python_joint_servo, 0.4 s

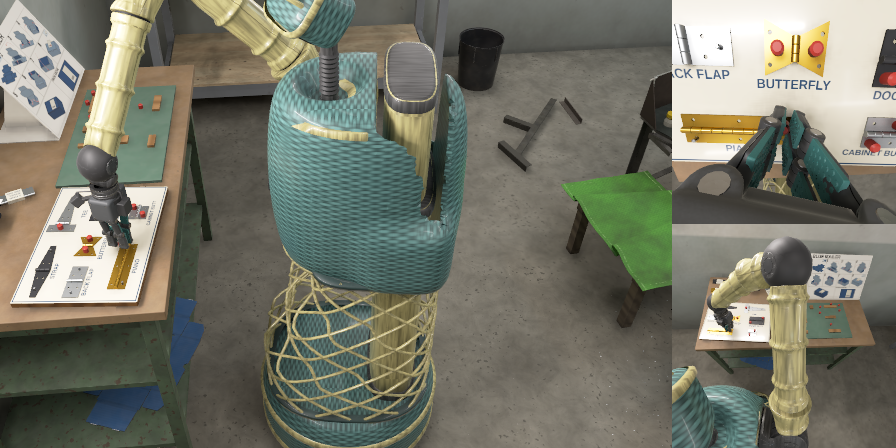R joints 141 -5 44 113 -38 -41 81, 556 151 53, 0 0 -100, -20 -98 0, 8. Torso joints 501. Base. Camera -41 1354 1208, 4 -74 -67, -100 -5 0
arm.servo_j([2.453, -0.079, 0.775, 1.974, -0.664, -0.709, 1.413])
arm.gripper.move(0.008)
torso.move(0.501)
base.move(0.000, 0.000, 0.000)

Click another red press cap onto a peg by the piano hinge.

arm.servo_j([2.449, -0.084, 0.770, 1.975, -0.666, -0.699, 1.415])
arm.gripper.move(0.005)
